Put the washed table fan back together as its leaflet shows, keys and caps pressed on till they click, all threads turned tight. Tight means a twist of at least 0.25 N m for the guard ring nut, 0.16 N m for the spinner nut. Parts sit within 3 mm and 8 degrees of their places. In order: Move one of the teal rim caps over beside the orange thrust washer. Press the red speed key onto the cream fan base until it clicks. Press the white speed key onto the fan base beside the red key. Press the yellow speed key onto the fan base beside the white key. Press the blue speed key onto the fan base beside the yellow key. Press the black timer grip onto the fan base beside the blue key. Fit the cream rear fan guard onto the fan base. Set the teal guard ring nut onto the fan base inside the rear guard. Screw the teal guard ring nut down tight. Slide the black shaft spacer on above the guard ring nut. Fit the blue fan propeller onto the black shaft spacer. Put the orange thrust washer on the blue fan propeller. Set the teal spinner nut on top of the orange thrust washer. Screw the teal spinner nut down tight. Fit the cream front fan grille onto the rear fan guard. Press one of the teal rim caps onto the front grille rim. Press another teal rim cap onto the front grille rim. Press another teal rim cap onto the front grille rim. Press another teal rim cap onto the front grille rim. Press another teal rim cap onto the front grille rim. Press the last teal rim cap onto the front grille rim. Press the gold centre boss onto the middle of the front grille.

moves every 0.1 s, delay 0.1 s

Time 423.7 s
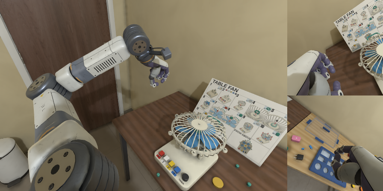C533 R610560160500600499586500552000t533578594i529610621m505541564r490538559l478537554e554570098 L519573379502600501431503427010t517471607i518435607m506457574r490460566l479461560e430562348 E559533

B500500525
hold
hold
hold
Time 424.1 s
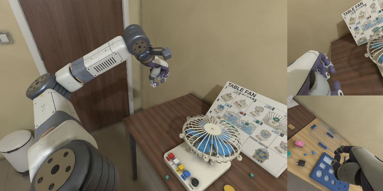C533 R610560160500600499586500552000t533578594i529610621m505541564r490538559l478537554e557570099 L519573379502600501431503427010t517471607i518435607m506457574r490460566l479461560e428562347 E559533

hold
hold
E498501
E484507
